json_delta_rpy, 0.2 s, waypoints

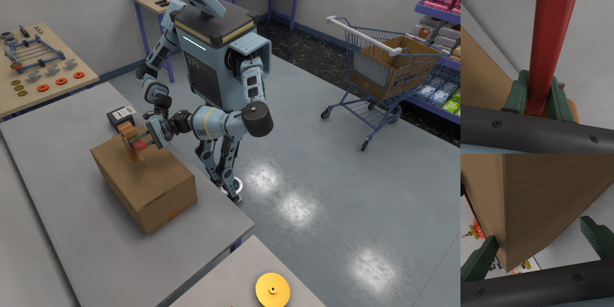R 412 70 151, 58 59 -56, -38 -41 -83, 110. L 557 207 335, 94 -27 -21, 0 -60 80, 24. Base. Camera 767 1032 1098, -44 -52 -73, -76 65 -1

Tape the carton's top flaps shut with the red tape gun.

{"right": {"position": {"x": -1.3, "y": -0.6, "z": -4.5}, "rotation": {"roll": -0.8, "pitch": 1.2, "yaw": 0.1}}, "left": {"position": {"x": -0.6, "y": 51.8, "z": -11.3}, "rotation": {"roll": 0.2, "pitch": -0.2, "yaw": 0.4}, "grip": 0.00}, "base": {"forward": -0.2, "left": 0.3, "turn_left": 0.0}}
